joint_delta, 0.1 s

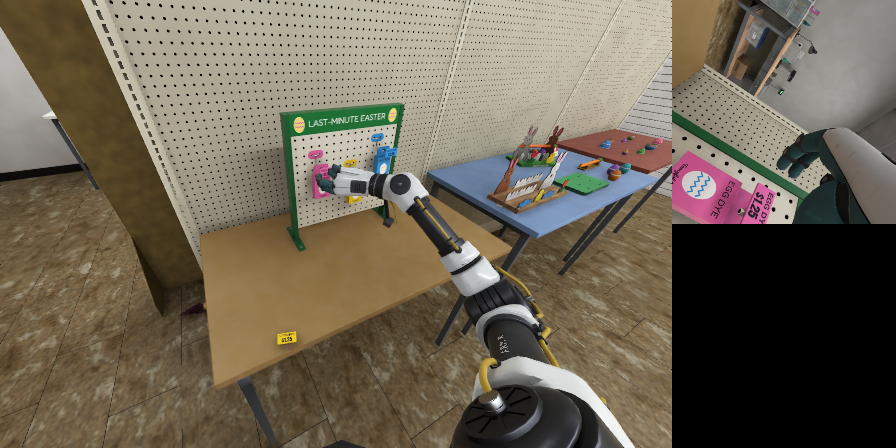R joints 28 55 97 97 -39 -120, 635 -420 1118, 99 -13 -8, 13 99 1, 63, tips 15 8 125, 24 86 125, 7 86 125, -10 40 66, -21 39 60. Torso joints 324. Base. Head -34 34. Camera 90 -55 1439, 66 -46 -60, -56 -83 3

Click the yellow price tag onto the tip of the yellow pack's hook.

R495504503504504499499t500500500i500500500m500500500r500500500l501500500 B500500500
